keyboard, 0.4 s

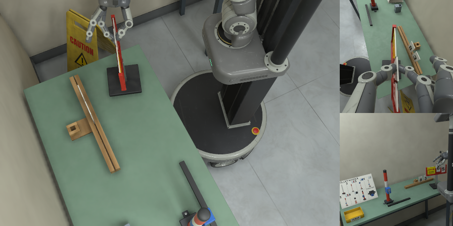R -175 1017 748, -2 78 -62, -99 -10 -9, 0, tips 0 -10 175, 30 94 176, 0 10 177, -30 94 176. Base. Camera 1310, 2 92 40, 100 -2 0

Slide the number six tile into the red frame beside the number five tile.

> f17 w1
